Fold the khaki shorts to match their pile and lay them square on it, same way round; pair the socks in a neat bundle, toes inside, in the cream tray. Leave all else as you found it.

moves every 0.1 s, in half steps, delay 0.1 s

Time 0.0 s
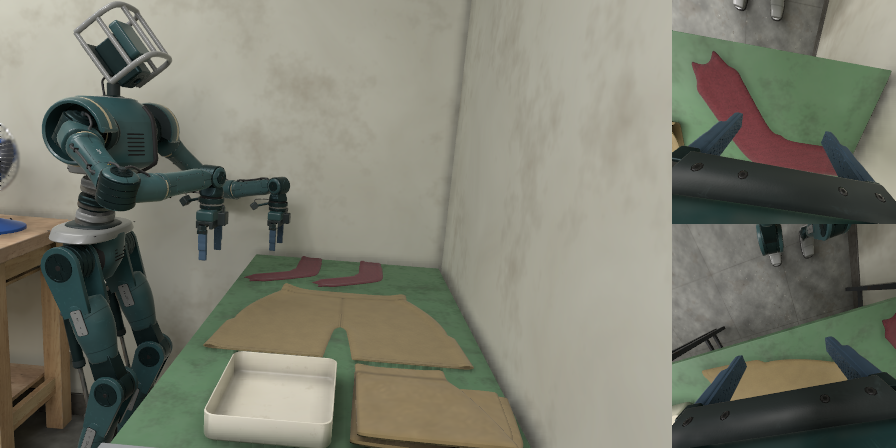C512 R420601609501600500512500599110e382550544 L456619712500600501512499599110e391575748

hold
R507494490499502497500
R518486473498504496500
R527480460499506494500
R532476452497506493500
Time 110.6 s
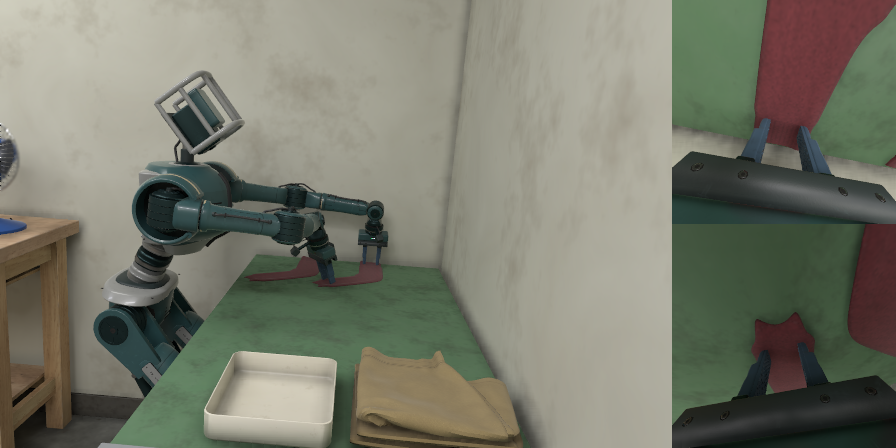C512 R505636678529594519446500584039e474576594 L544637742500598521400500504038e469577732

R502504501 L499506502
R502506501 L499506502
L502506501
R502504501500500500497 L502506501500502500497
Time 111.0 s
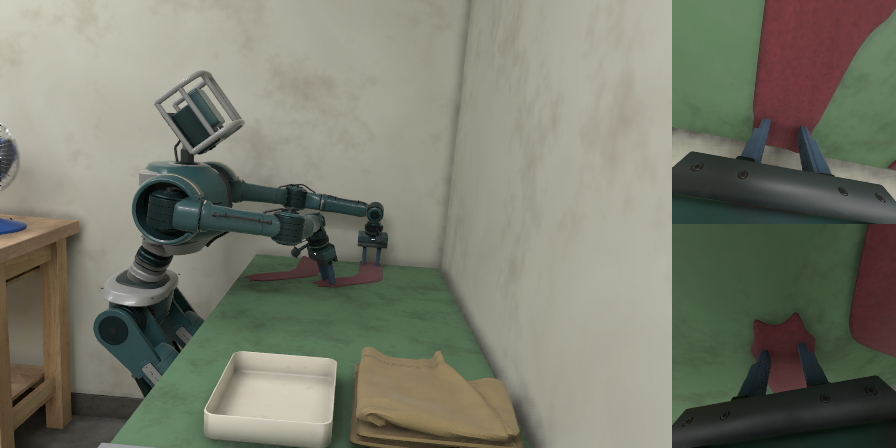C512 R505637678529594519446500584039e474576595 L544638742500598521400500504038e469577732

R502506501 L499506502
R502506501499500502497 L499506502500500500497
R502506501 L499508502500498500497
hold
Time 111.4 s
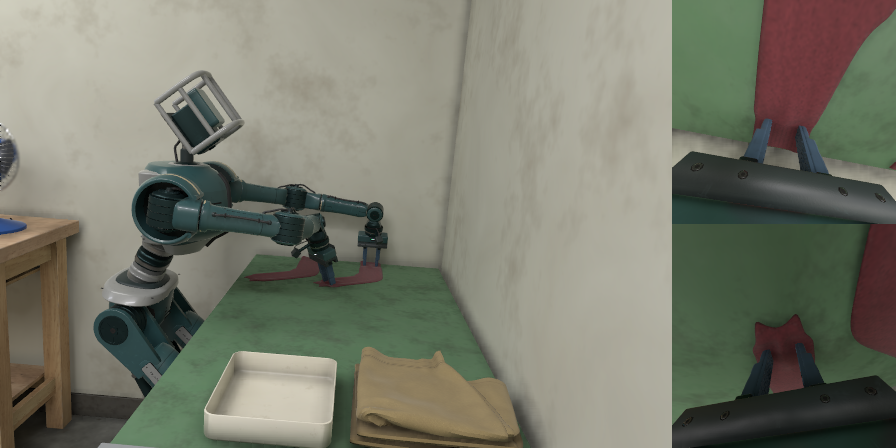C512 R505637678529594518446500584033e474576595 L544639742501598521400500505034e469577732

R500506500 L502508501500500500500
hold
hold
hold
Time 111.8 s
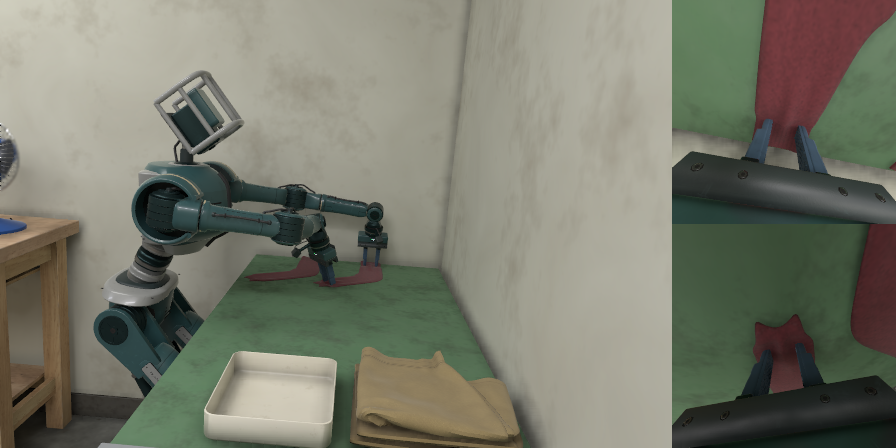C512 R505637678529594518446500584033e474576595 L544639742501598521400500504033e469577732

R500508500 L499506502
hold
R500506500
L502508501
hold
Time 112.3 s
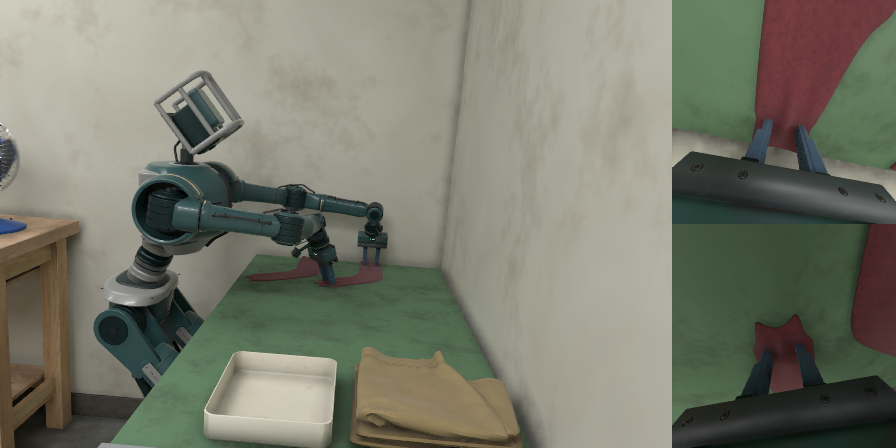C512 R505637678529594518446500584033e474576595 L544639742501598521400500504033e469577732

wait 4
R500508500
hold
hold
R500506500
hold
hold
R500508500
L500506500
hold
R500506500 L501508503
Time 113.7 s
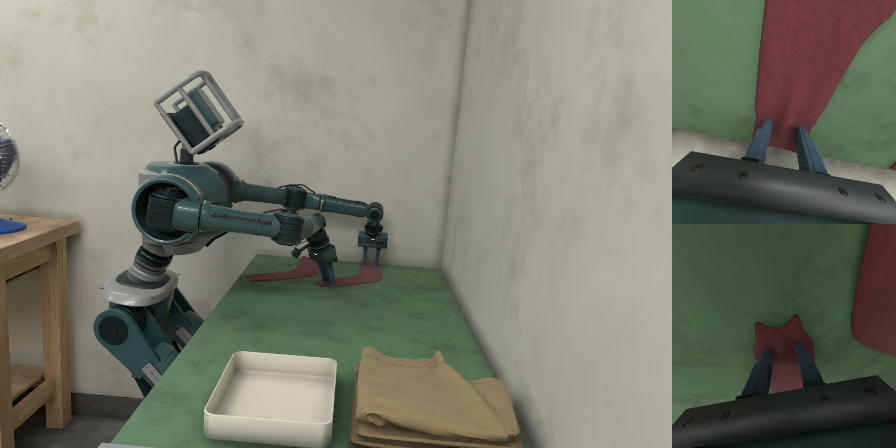C512 R505637678529594518446500584033e474576595 L544639742501598521400500504033e469577732

hold
hold
L500508500
hold
R500508500
hold
hold
R500506500
hold
hold
R500508500
hold
hold
R500506500
hold
hold
R500508500
hold
hold
R500506500
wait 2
R500508500500500500497 L500508500500500500497
hold
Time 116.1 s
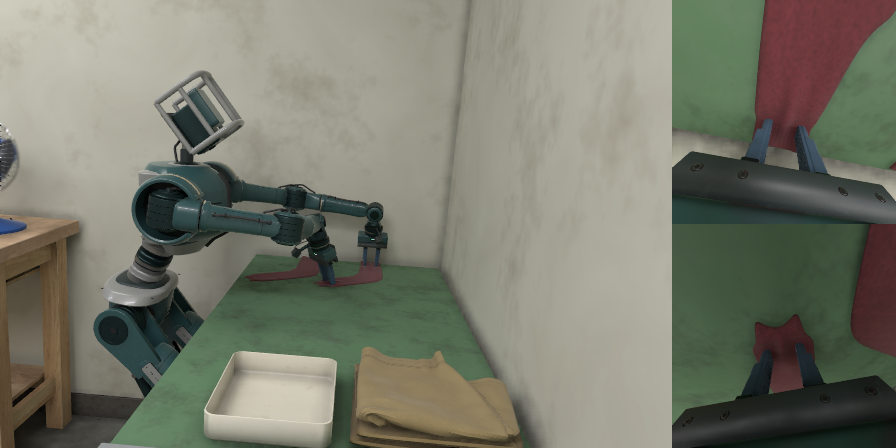C512 R505637678529594518446500584032e474576595 L544639742501598521400500504031e469577732

R500508500500500500497 L501508503500500500497
R500506500
R500506500499498502497 L500508500500500500497
R500508500
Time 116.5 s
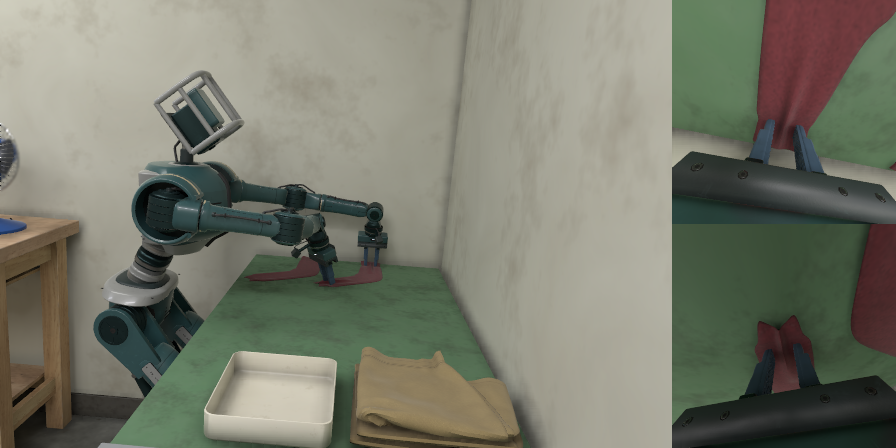C512 R505637678530594519446500584027e474576595 L544639742501598521400500504027e469577732

R500508500500500500497 L500508500500500500497
hold
R500506500499500502497 L502508501500500500497
hold
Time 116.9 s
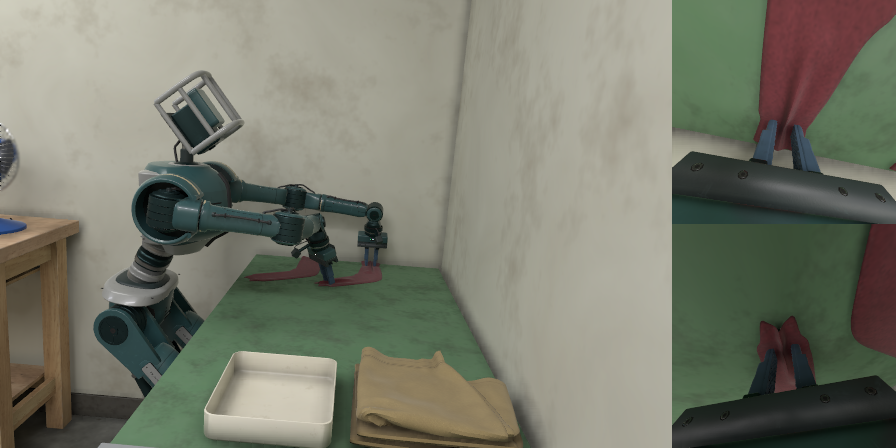C512 R505637678530594519446500584021e474576595 L544639742501598521400500504021e469577733

R500508500500500500497 L500508500500500500497
hold
R500506500499500502497 L500508500500500500497
hold
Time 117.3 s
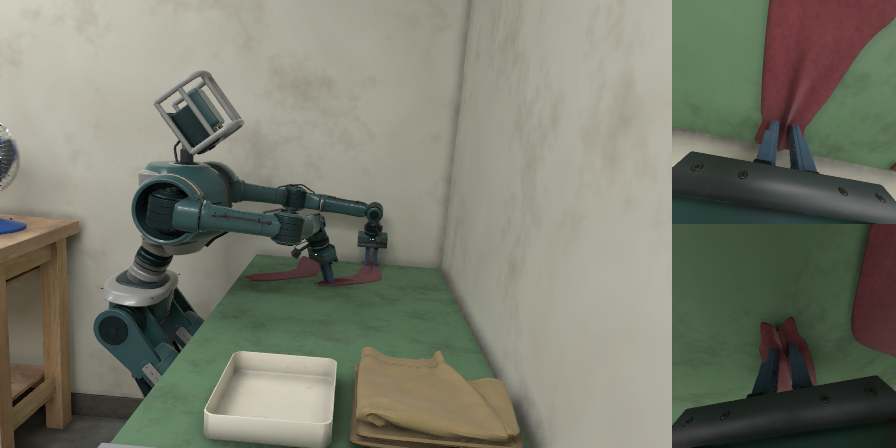C512 R505637678529594519446500584013e474576595 L544639742502598521400501504013e469577733

R500508500500500500497 L500508500499500502497
hold
R500506500499500502497 L502508501500500500497
hold
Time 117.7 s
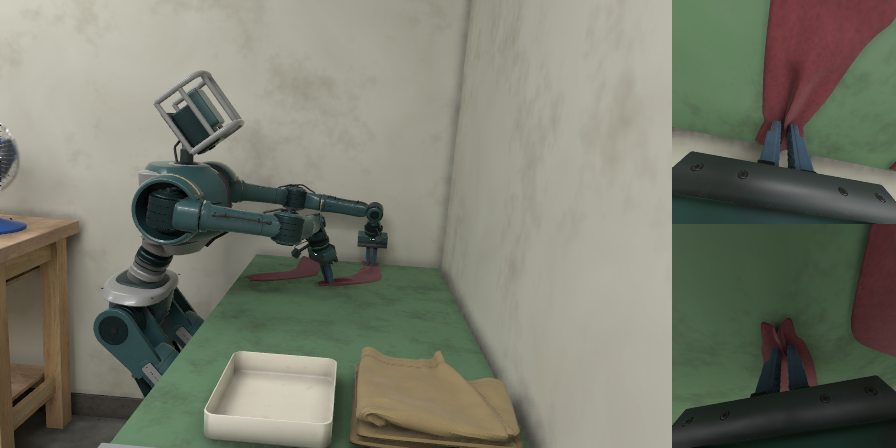C512 R505637678529594519446500584007e474576595 L544639742501598521400500504007e469577732

R500508500500500500497 L499508502500500500497
hold
hold
hold
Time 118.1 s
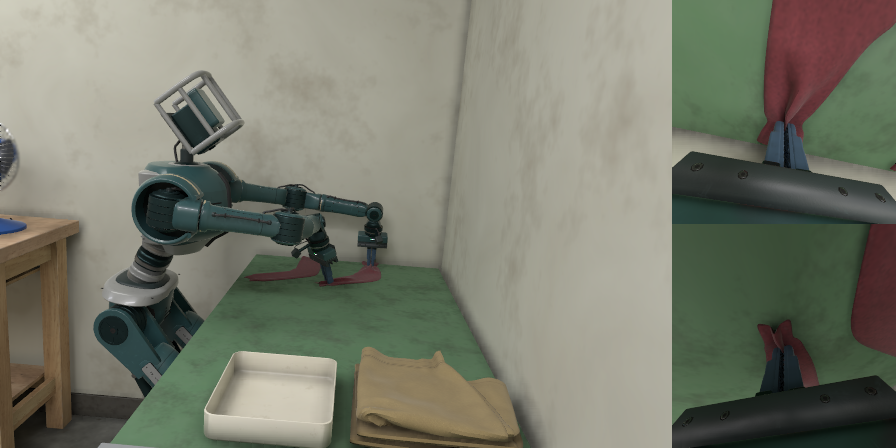C512 R505637678530594519446500584003e474576595 L544639742502598520400501504004e469578733

hold
R500506500499500502506 L499510502502500501506
hold
R500508500499500502506 L499508502501500503506
hold
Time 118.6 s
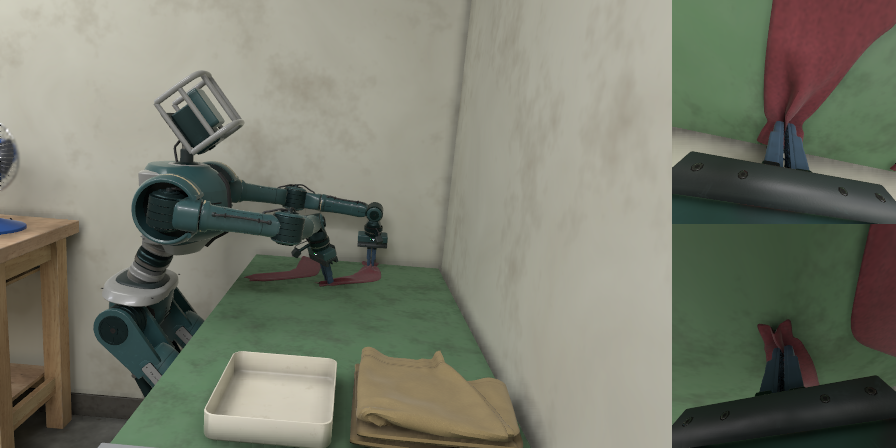C512 R505637678529594518446500584004e474576595 L544639742501598521400501504004e469578733

L500510500500500500500
R500506500500498500500
hold
hold
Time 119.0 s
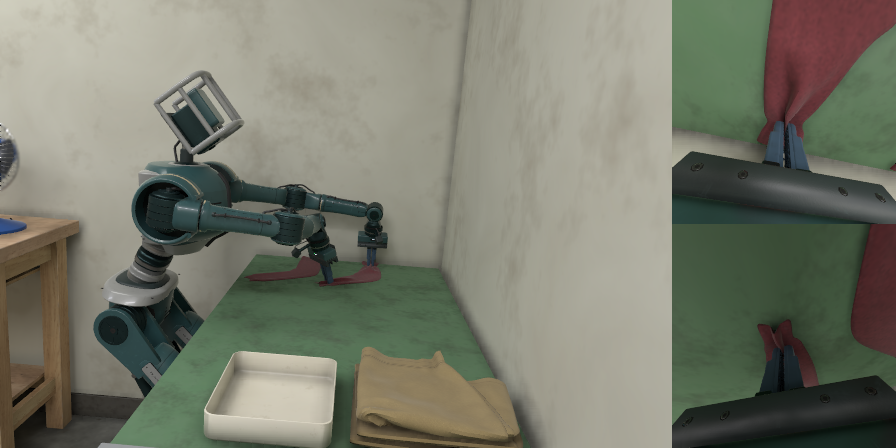C512 R505637678529594519446500584004e474576595 L544639742502598521400501504004e469578732

R500496500 L499498502
R500484500 L499486502
R500470500 L500472500
R500462500 L499462497
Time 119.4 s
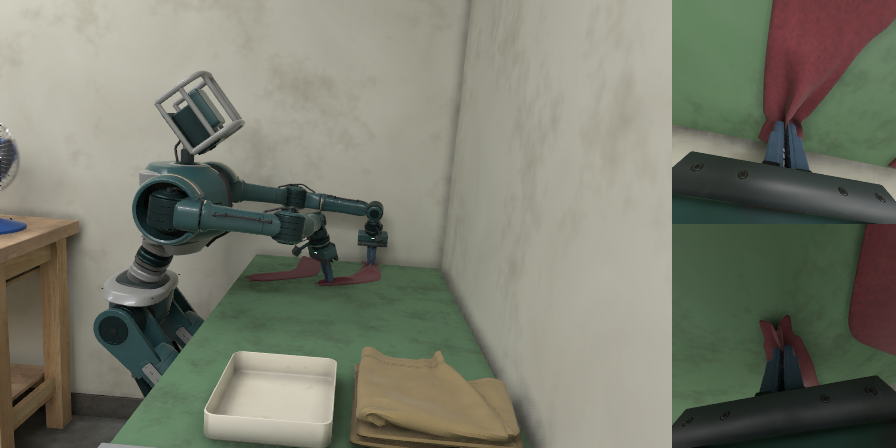C512 R505634678529594519445500584004e474574595 L544636742501598521400500504004e469576733

R500458500 L501458498
R500458500 L500458500499500502500
R500458500 L500458500
R500462500 L498460499
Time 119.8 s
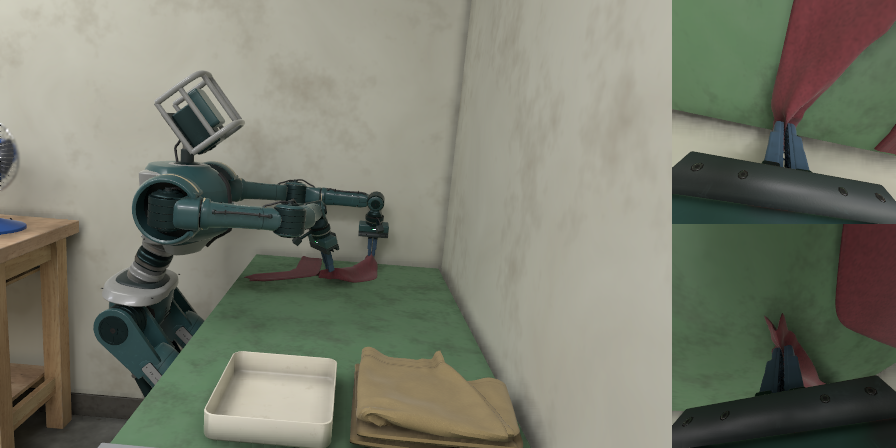C512 R505625678529594519445500584004e475569594 L544626742501598520400500504004e469572734

R500468500 L500466500502500501500
R500474500 L500474500
R500486500
L500496500
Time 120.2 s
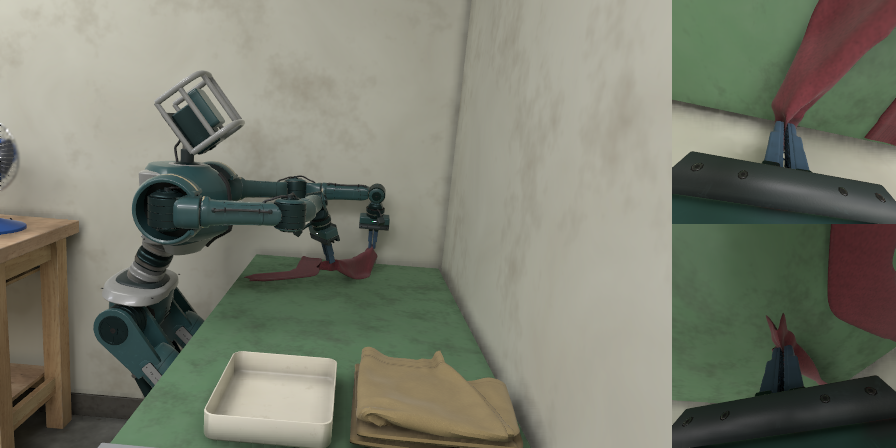C512 R505619678529594519445500584004e475566594 L544621742500598521400499504004e469570734

hold
hold
B497500500
B487498500
B473496500
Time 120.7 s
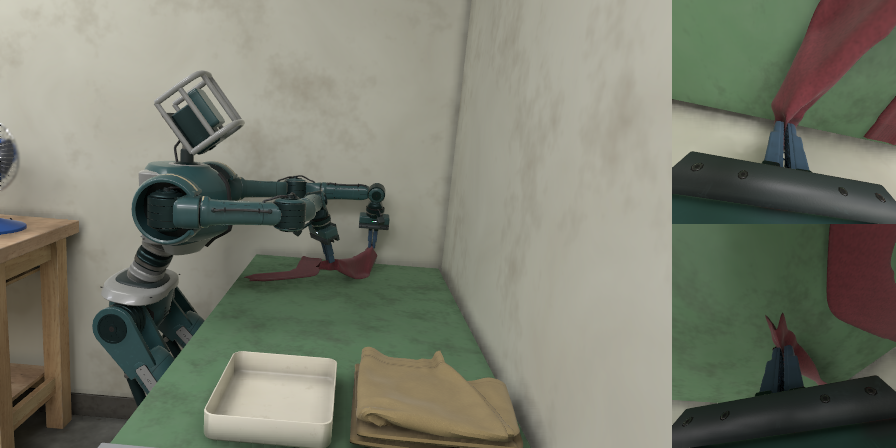C512 R504619678529594519445500584004e475567594 L543621742500598521400499504004e469570734

R496496499500500500500 B460494500
B449493500
B443492500
B443492501
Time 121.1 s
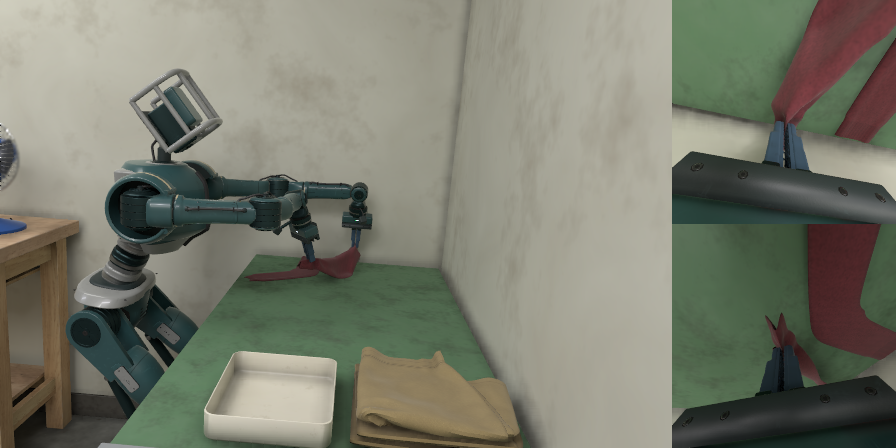C512 R482619676528594518445500584004e452567592 L521621740500598521400499504004e446570731

B447493501
B455494500
B467496500
R503502499 B481497500
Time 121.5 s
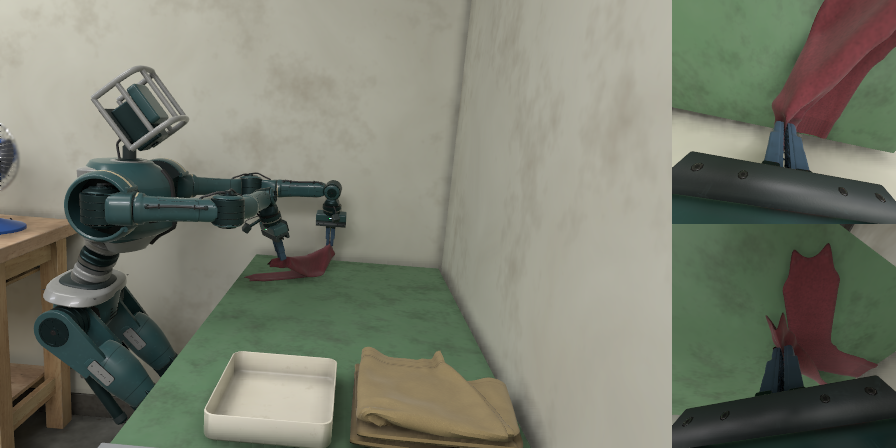C512 R461619674529594519445500584004e432566590 L500620738500598521400500504004e425570729

hold
hold
hold
hold
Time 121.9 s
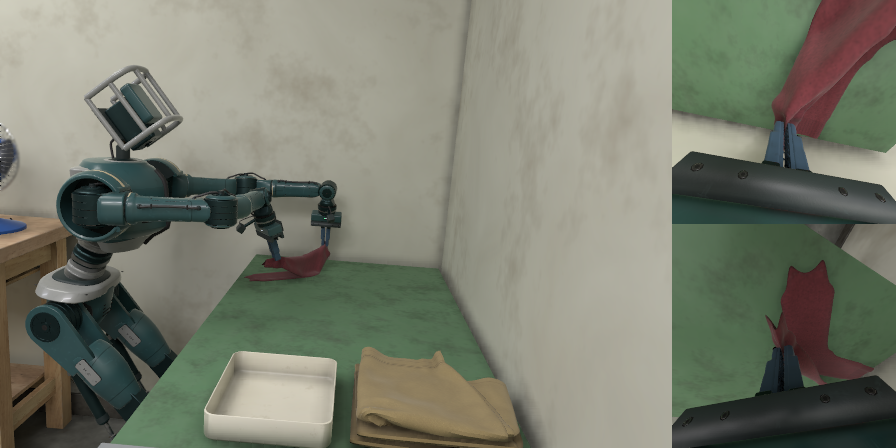C512 R461619674528594518445500584004e430566590 L499621738500598521400499504004e424570729

hold
hold
hold
hold
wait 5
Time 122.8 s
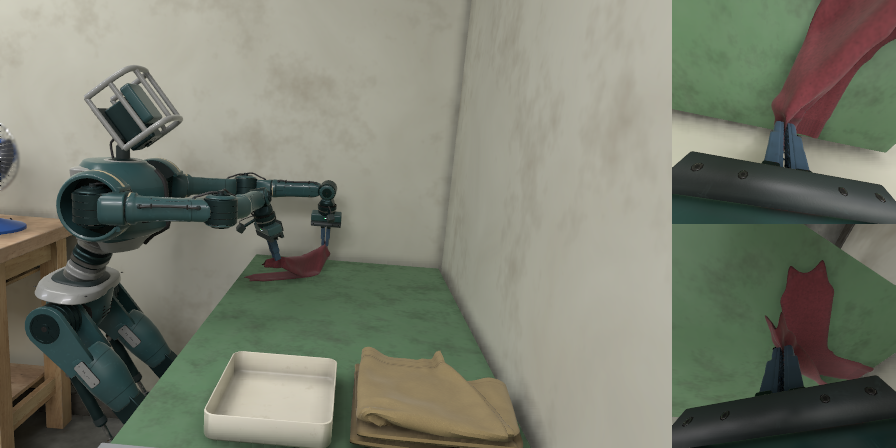C512 R460619674528594519445500584004e430567590 L499621738500598521400499504004e424570729

hold
R486508507 L486508507
R474514514 L473514515
R469518518 L469518518498500499500
R471518514 L473518515
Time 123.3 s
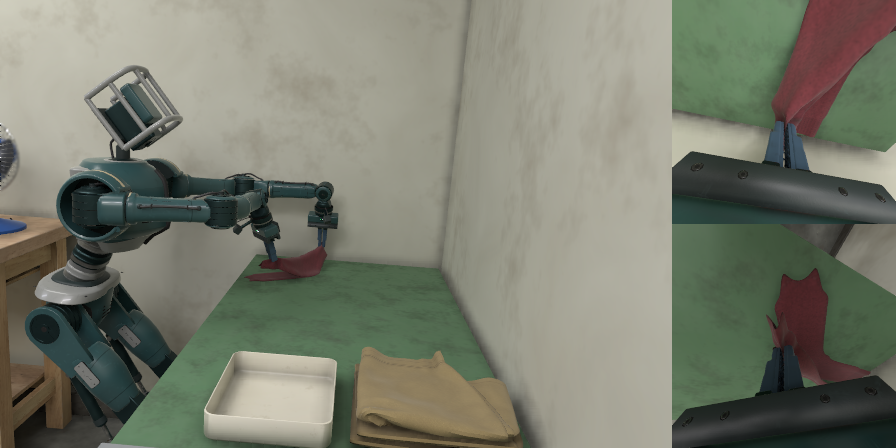C512 R457621676529594519445500584004e430567591 L495623740500598521400500504004e421571733

R474518514 L474518514
R477516513 L477516513
R478516512 L479516513
R482516509 L483516511
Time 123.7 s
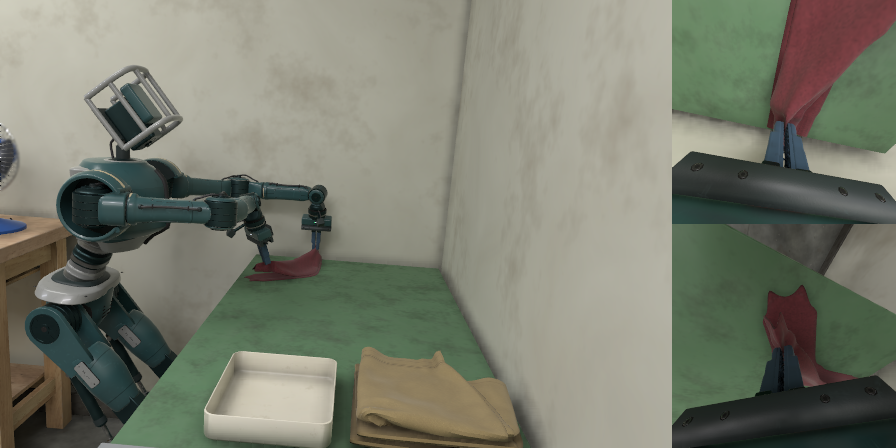C512 R451625679529594518445500584004e429569593 L490627743501598521400500504004e416573740

R486518507 L486518507
R491516506 L489518505
R495516504 L495516504
R496516502 L498516503
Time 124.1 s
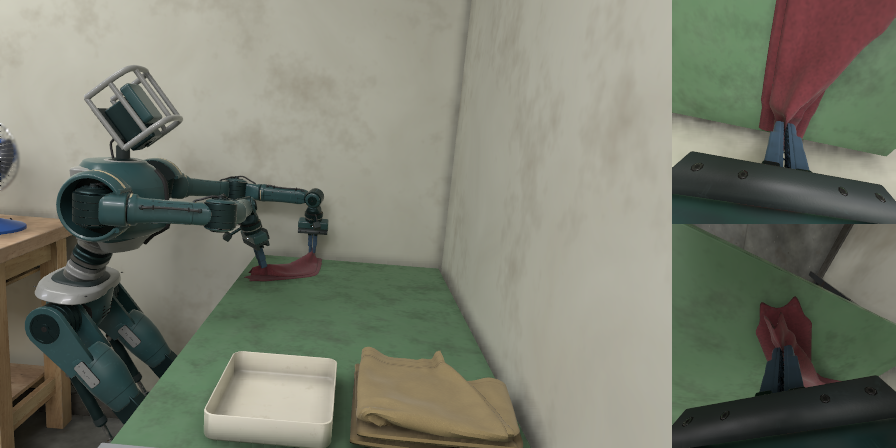C512 R449629680529594518445500584004e429570595 L487630744501598520400500504004e413575743

R497518501 L499516502
R497518501 L497516501
R499516502 L497516501
R499516502 L499516502
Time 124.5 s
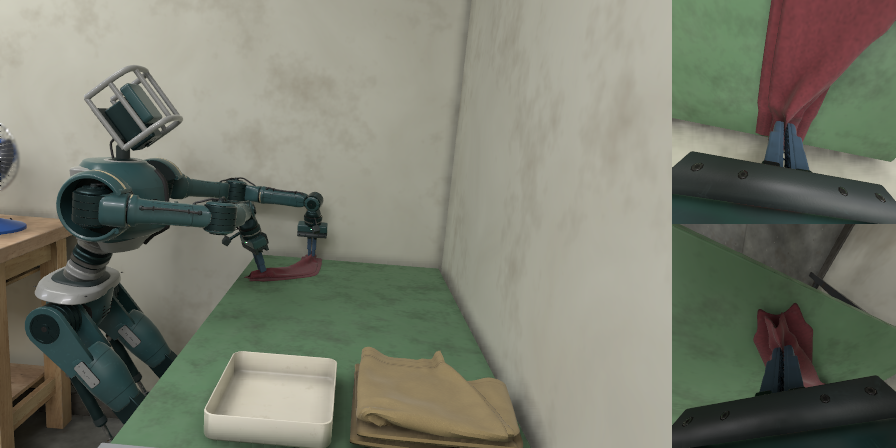C512 R448632681529594518445500584004e429572596 L487634745501598520400500504004e412576743

R499516502 L499516502
R500514500500502500514 L500514500500500500513
R500508500 L500508500
R500504500
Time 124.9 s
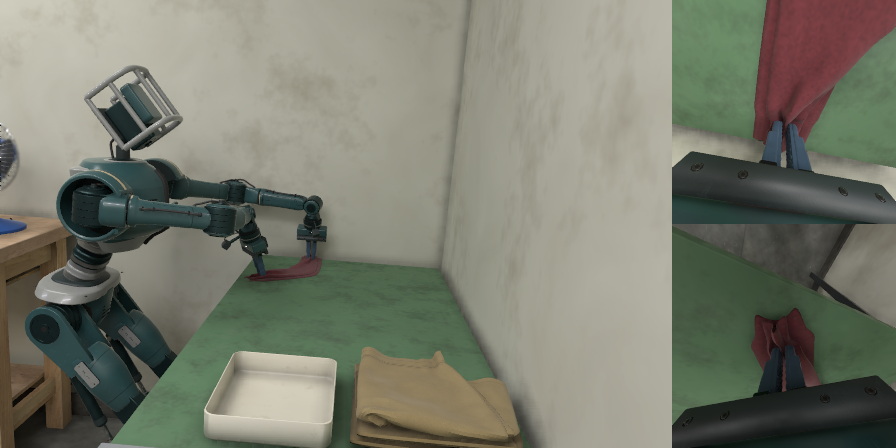C512 R448636681529594518446500584015e428574596 L487637745501598520400500504017e412578743

hold
R500500500500500500515 L500500500500500500515
hold
hold
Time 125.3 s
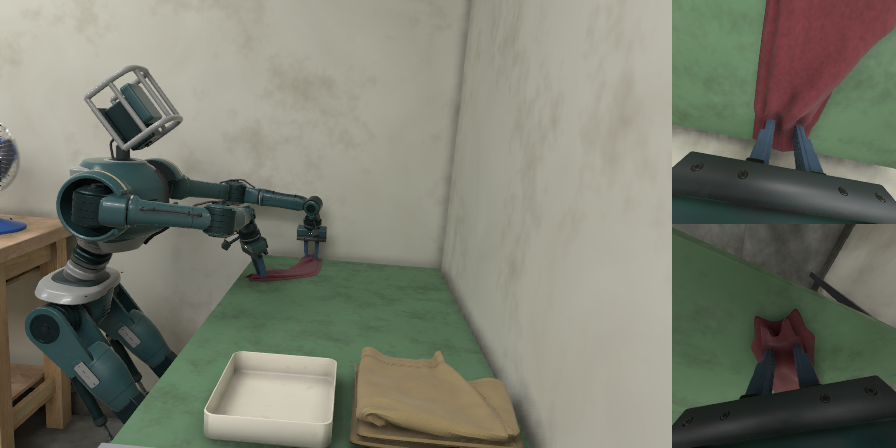C512 R448636681529594518446500584031e428574596 L487637745501598520400500504030e412578743

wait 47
R500500500500500500513 L500500500500500500513
hold
hold
hold
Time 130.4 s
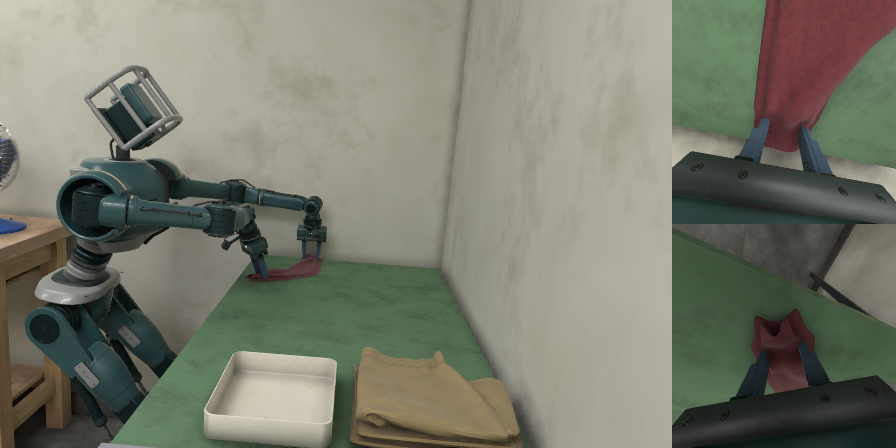C512 R448636681529594518446500584046e428574596 L487637745501598520400500504045e412578743

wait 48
R500500500500500500540 L500500500500500500540
R500500500500500500540 L500500500500500500540
R500500500500500500540 L500500500500500500540
R500500500500500500540 L500500500500500500538
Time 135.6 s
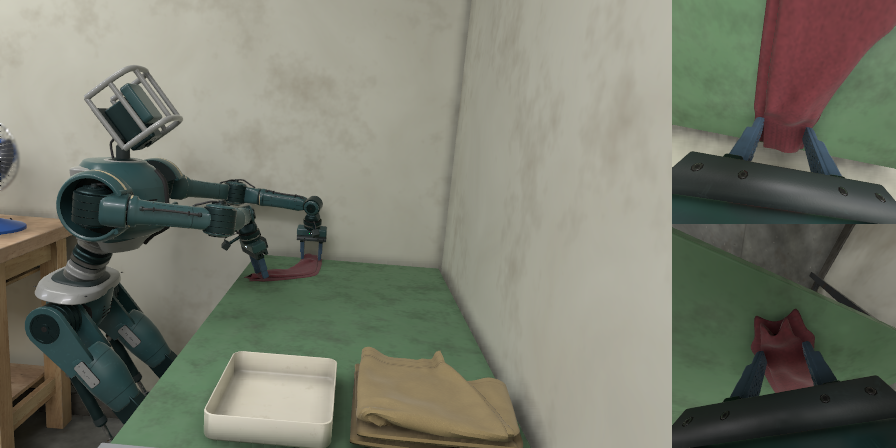C512 R448636681529594518446500584060e428574596 L487637745501598520400500504064e412578743

R500500500500500500533
hold
hold
hold
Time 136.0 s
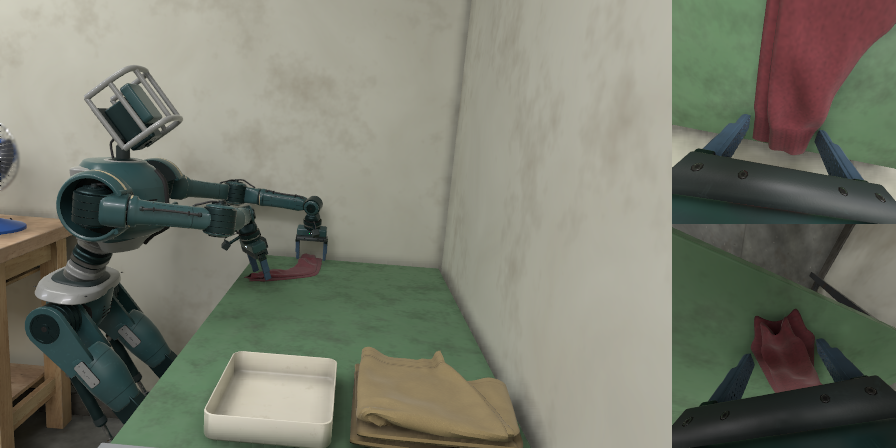C512 R448636681529594518446500584091e428574596 L487637745501598520400500504095e412578743

hold
hold
R501494498 L501494498500502500500
R501480496 L502482497500504500500
R500466493 L503466495498506499500
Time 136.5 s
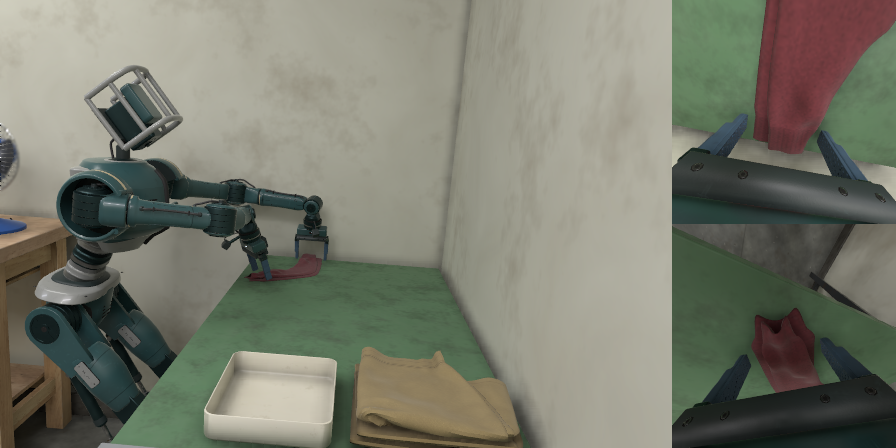C512 R448634680529594518446500584097e429573596 L487635745501598520400500506097e412577743

R498456489 L504454491498508499500
R499452487500502500500 L503452488497510501500
R501454484 L506454484497512501500e506476499
R500460478500504500500 L505460482496514499500
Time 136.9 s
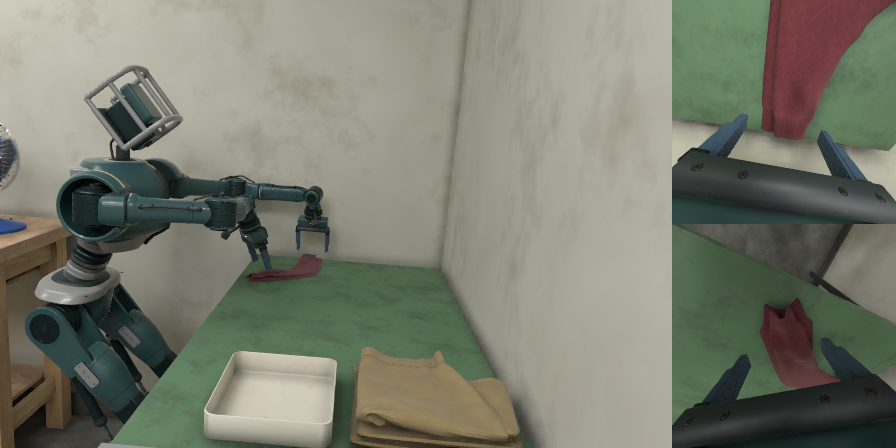C512 R448625678529594518447500585097e429569593 L488627743502598519401500512097e412575744

R500468471500504500500 L504468479494516501500
R501472462500504500500 L503472473496518502500
R505472450499506502500 L503474466494522501500
R507474440498506503500 L503474459494524501497
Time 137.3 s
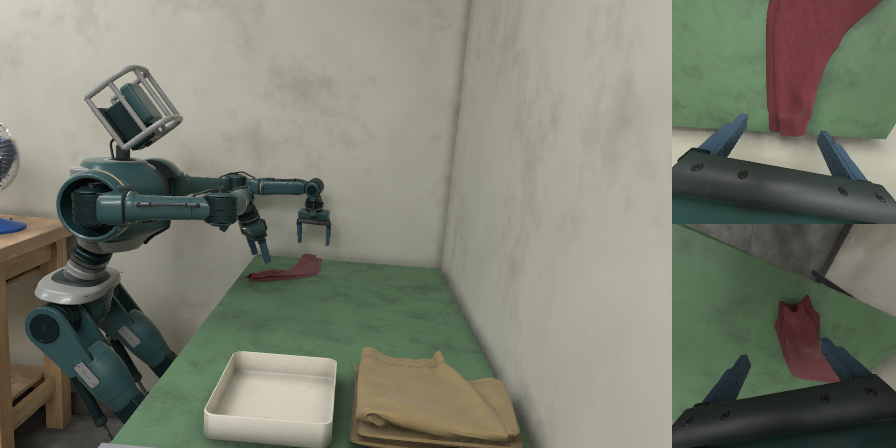C512 R448617669530594517450500587097e431564585 L489619736504599514404500527097e413571743

R507476428498506503500 L503476456493526503500
R508476419498508503500e503492427 L505478450493530503500
R509476412498508503500e499496422 L503480449493532503500
R509478407498508503500 L502482446493532503500
